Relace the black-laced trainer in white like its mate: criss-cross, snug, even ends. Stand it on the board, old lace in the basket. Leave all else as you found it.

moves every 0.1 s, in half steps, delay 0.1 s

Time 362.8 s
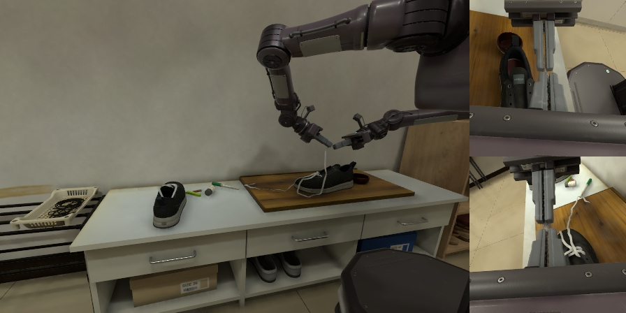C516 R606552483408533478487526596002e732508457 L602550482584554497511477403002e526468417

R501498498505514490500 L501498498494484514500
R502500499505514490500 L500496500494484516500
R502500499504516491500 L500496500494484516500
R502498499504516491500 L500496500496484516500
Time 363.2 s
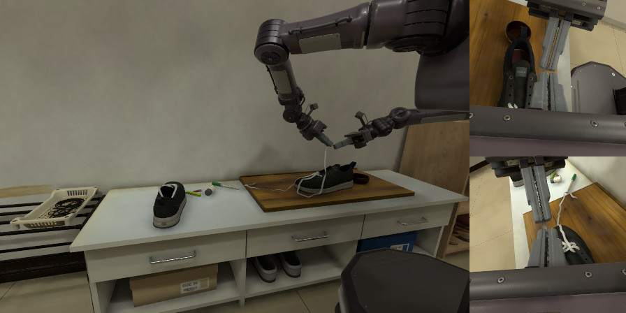C516 R606552483409540490500522597002e736508454 L602550482578563504526474407002e524466414

R502498499502516491500 L501496498496486516500
R502500499502516491500 L501498498496486516500
R501500498499516490500 L500498500499484517500
R501498498499516490500 L500496500499486519500
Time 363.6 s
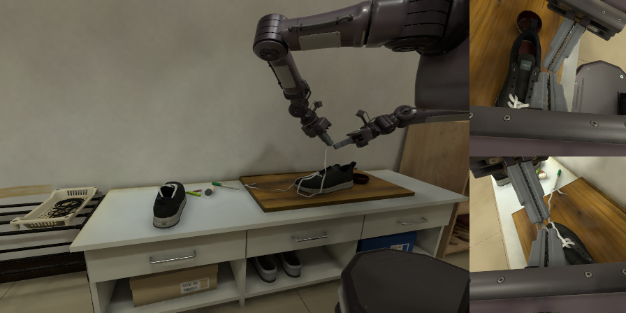C516 R606552483412547502513521597002e737509453 L602549482569572511540475412002e524464412

R500498500499516490500 L502496499499486519500
R502500499497516490500 L502496499501486518500
R501498498498516492500 L502496499503486518500
R500498500498516492500 L502496499503488518500
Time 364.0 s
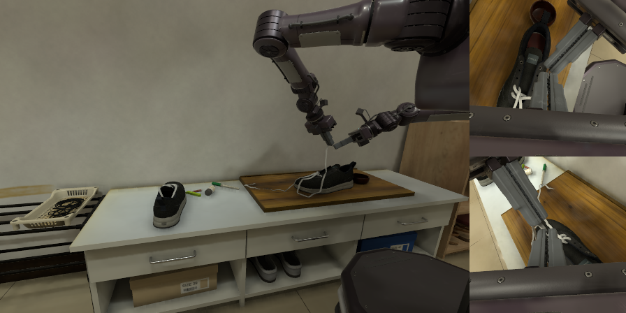C516 R606552483416553512527521594002e737509452 L602549482556581518553482417002e524462412

R502498499498510494500 L501498498501492512500
hold
hold
hold
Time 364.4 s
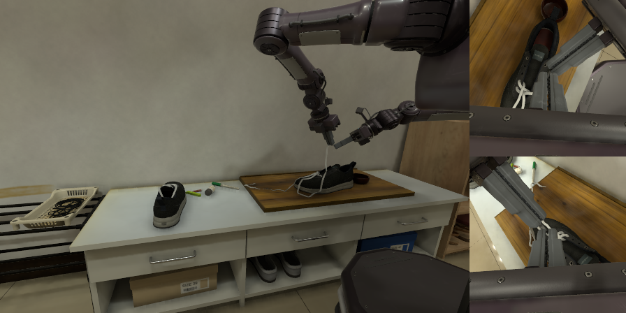C516 R606552483419556516533521592002e736510452 L602549482549584522558487419002e524461413

hold
hold
hold
R499500498500492506500 L499498498498512492500
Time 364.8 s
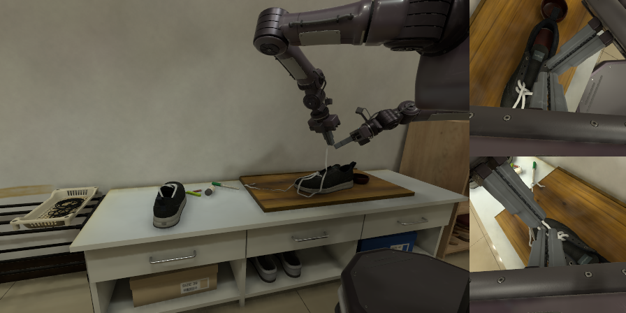C516 R606552483419556516533521592002e736510452 L602549482550584522558487419002e524461413

R499498498501482512500 L498498499497524484500
R500498500502478514500 L498500501499526482500
R502498499502478514500 L500500500499526484500e507502517
R501498498500478515500 L499500498499526484500
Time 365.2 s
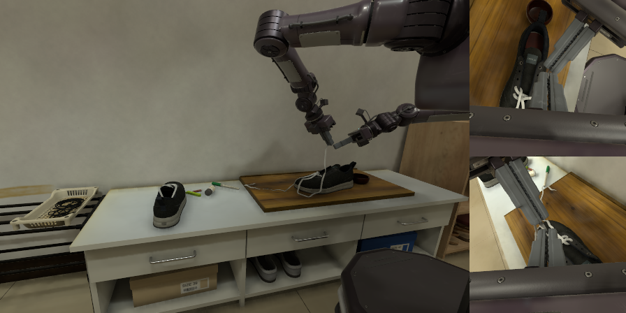C516 R606552483412548504516523596002e737509452 L602549482563577510539479410002e525462414

R501498498500478515500 L500498500499526484500
R501500498500478515500 L499500498499526484500
R499500498500478515500 L498500501499528484500
R500498500500478513500 L498500501501528483500
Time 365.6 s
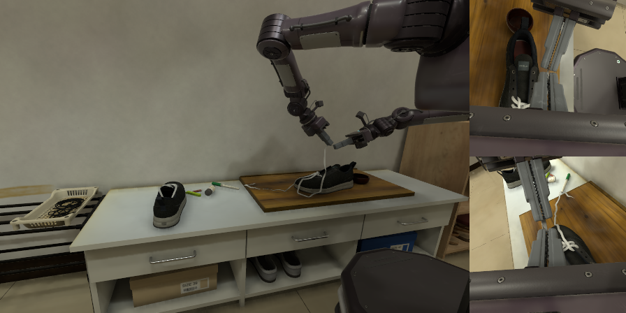C516 R606552483408537489497523597002e735509454 L602549483573568495517475405002e528463420

R502498499500478513500 L500500500501526483500
R502498499500478513500 L499500498502526485500
R501500498499478511512 L501500498502524485500
R501500498500486506500 L500500500502516491500
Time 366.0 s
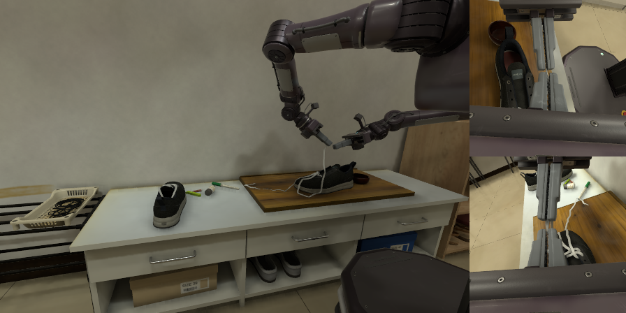C516 R606552483408528473479523595002e730508459 L602549483579559481495476403002e534464427

hold
hold
hold
L501498498
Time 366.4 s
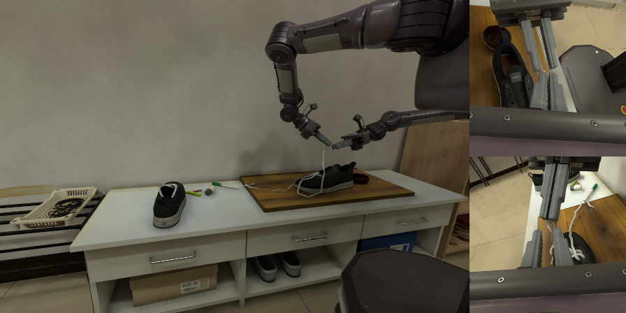C516 R606552483408528471477523595014e729507459 L601549483579558479492476403002e535464428

hold
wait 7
R498498499498494509500
R496498499498486515500
R494498500497482518500
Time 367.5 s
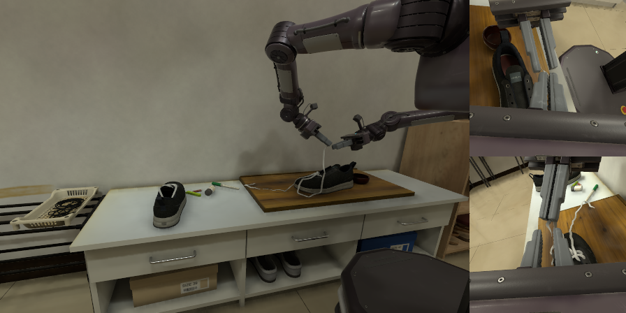C516 R606552483408524467473523593014e726508460 L602549483579558479492476403002e535464428

R494496500497482518500
R493498498497484518500
R495498497497486518500
R498498499499490511500
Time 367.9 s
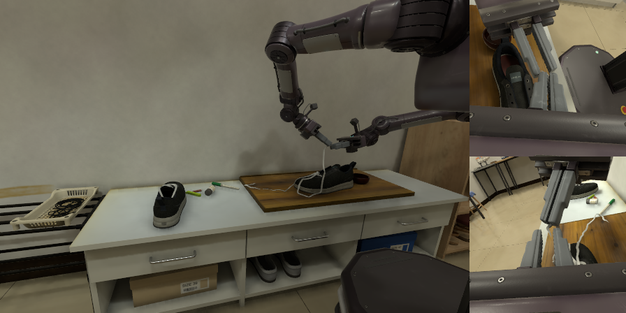C516 R604552483411510455458520588014e717507465 L601549483579558479492476403002e535464428

hold
hold
R501498498499500498497
R501498498500500500496
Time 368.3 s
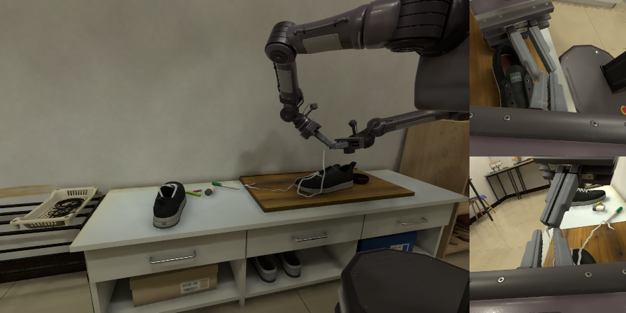C516 R604552483412508452455519587014e716506466 L601549483579558479492476403002e535464428

hold
hold
hold
R502500499500500500497
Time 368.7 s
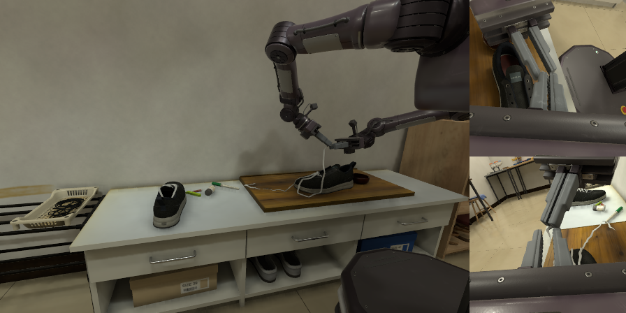C516 R604552483412507452454519587010e716506465 L601549483579558479492476403002e535464428

hold
R499498498500500500497
hold
R501498498
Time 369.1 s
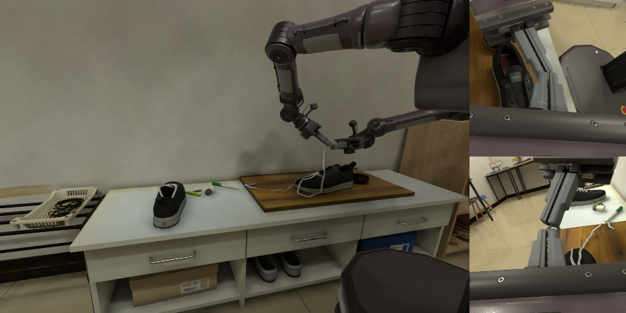C516 R604552483412507452454519587001e716506466 L601549483579558479492476403002e535464428

hold
hold
R501498498500500500508
hold
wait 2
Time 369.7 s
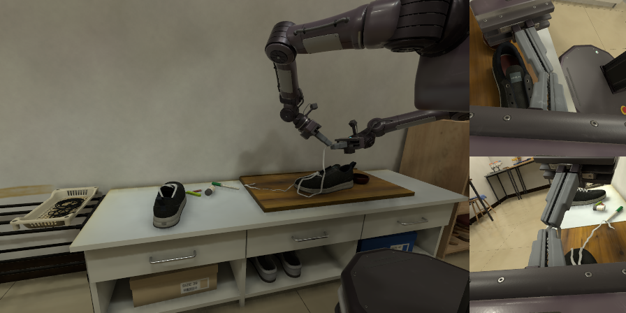C516 R604552483412507452454519587002e716506465 L601549483579558479492476403002e535464428

R500498500500500500508
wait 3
R501498498500500500505
hold
hold
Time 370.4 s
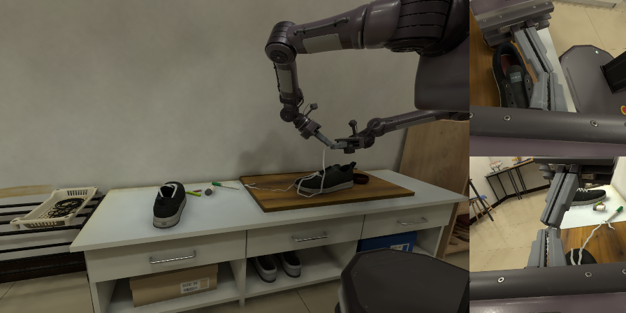C516 R604552483412507452454519587002e716506465 L601549483579558479492476403002e535464428

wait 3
R499500498502508499500 L499498498500492500500
R499500498501514498500 L499498498499482502500
R501498498499516498500 L501496498501480502500
R502496499499516498500 L501496498501480502500
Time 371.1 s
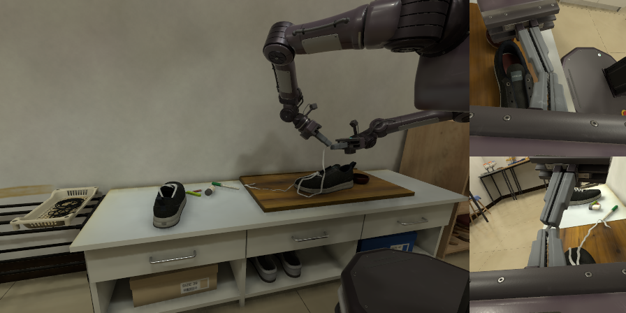C516 R604552483409509458461519590002e721509462 L601549483579559485500476403002e531466423

R502498499499516498500 L501498498501480502500
R502498499499516498500 L499498498501480502500
R499498498498516499500 L499498498503482503500
R499500498498516499500 L501498498503482503500
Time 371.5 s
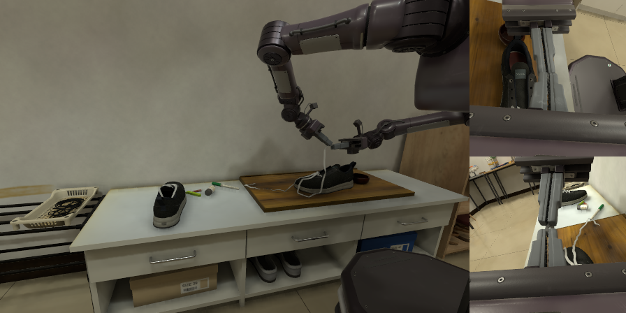C516 R604552483405510470472521594002e726513456 L601549483580560498515477404002e526467416

R501500498498516499500 L501498498503482503500
R502498499498516499500 L502496499505480503500
R502498499498514499500 L502498499505480503500
R502498499496514499500 L501498498505482503500
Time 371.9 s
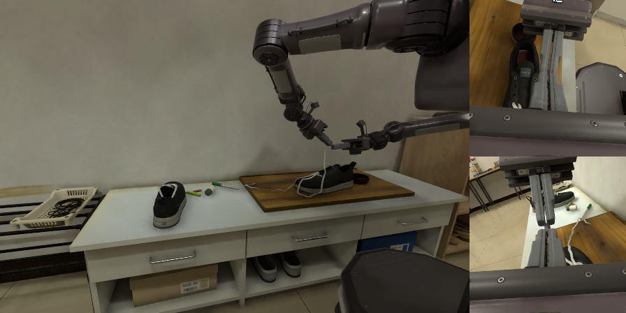C516 R604552483402511481484523596002e730515451 L601549483578562511530480407002e522469409

R499498498495516497500 L501498498506482505500
R500498500495516497500 L502498499506482505500
R501498498496514499500 L501498498506482505500
R501500498496514499500 L501498498507482504500
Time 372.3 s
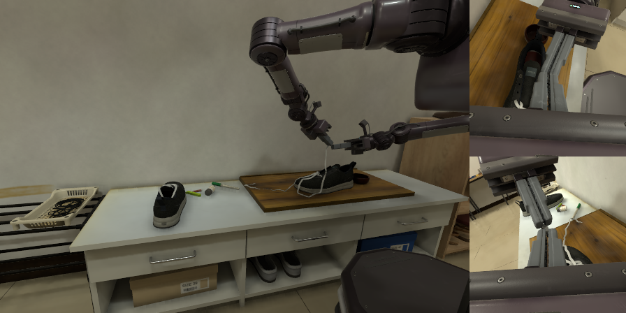C516 R604552483401512492496527596002e733517446 L602549483573564524543485411002e520469403

R501498498493514498500e505514476 L502498499508482506500
R500498500493516498500 L502498499508484506500
R500500500493514498500 L502498499508484506500
R502498499493514498500 L502498499508482506500
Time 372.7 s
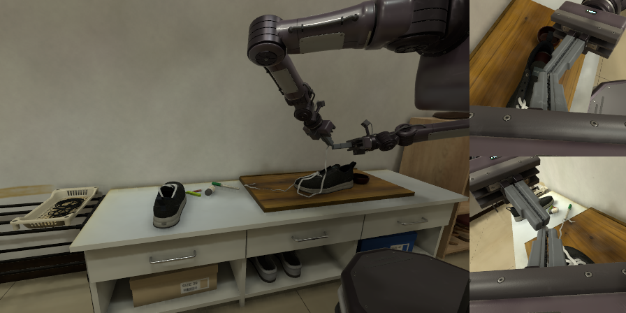C516 R604552483401513503507532595002e735520441 L602549482566565537555492417002e518470398

R502498499493514498500 L502500499508482506500
R501498498493512498500 L504498499508486506500
R501498498496508499500 L503498497506492505500
hold
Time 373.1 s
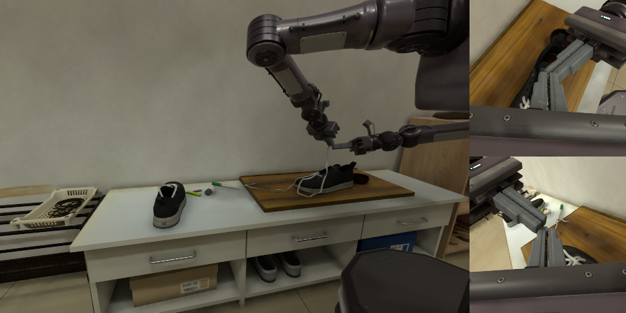C516 R604552483402516511516536592002e736521437 L602548482558565548565499424002e518471396

R500500500 L500500500
hold
hold
hold
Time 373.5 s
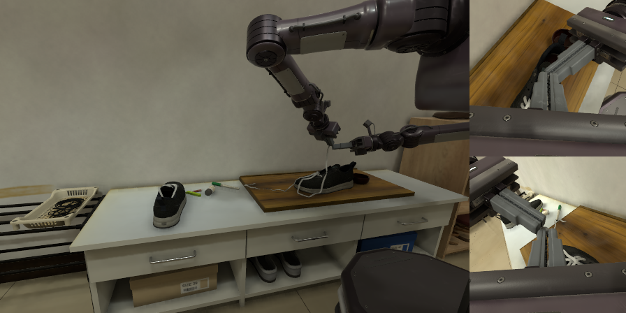C516 R604552483402516512517537591002e736521437 L602549482558565549565499424002e518471396

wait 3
R502498499504492501500 L499498498496508499500
R502498499506486500500 L499498498489518499500e504486522
R500498500508484500500 L500500500487522500500
R499498498511482501500 L500500500489522499500
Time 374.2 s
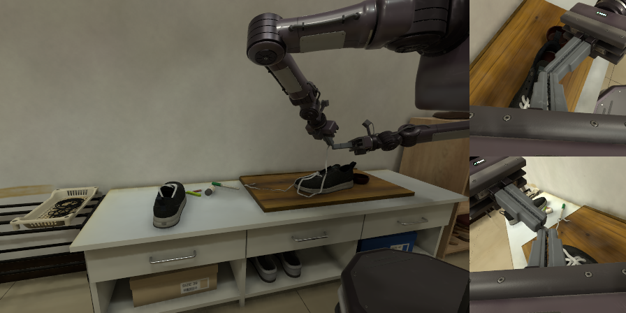C516 R604552483401515504509533594002e735519441 L602549482563567538556494417002e519469399

R501500498509482502500 L499498498489520499500
R501498498509482502500 L499498498489520499500
R502498499508482500500 L499498498490522501500
R502498499508482500500 L499498498492522500500
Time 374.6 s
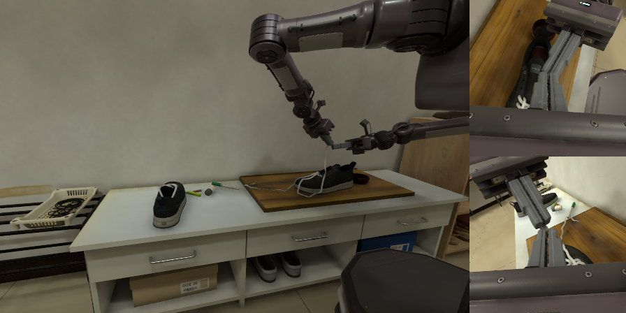C516 R604552483401515492496526596002e733517447 L601549482568569522542487410002e521467406

R500498500508482500500 L502500499492522500500
R501500498506482498516 L500500500492522500500
R501498498
L501498498498504501500
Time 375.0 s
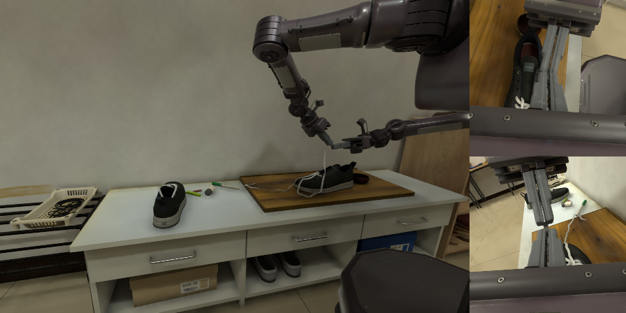C516 R604552483403516481485522596002e730514452 L601549483571570508529482406002e524466412

hold
hold
hold
hold
hold
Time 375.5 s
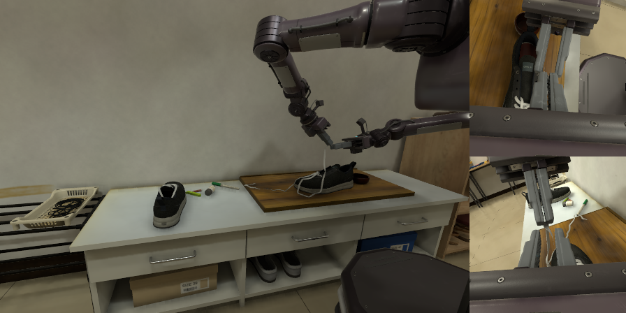C516 R604552483403516481485522596018e730514452 L601549482571570508529482406002e524466413

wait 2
R502498499
R513496502
R526494505
R535494504
R537492504
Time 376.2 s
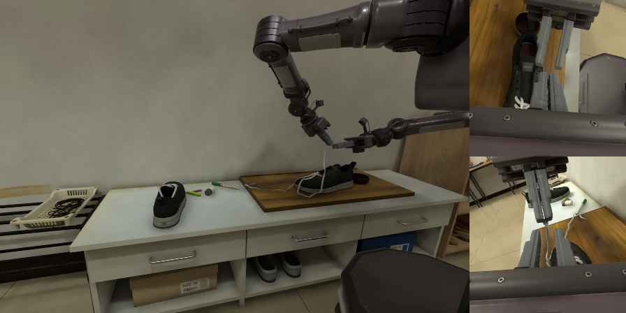C516 R609551484403516481485522596018e734513451 L601549482571570508529482406002e524466413

R523494501
R508498500
hold
hold
R514502504505496496497
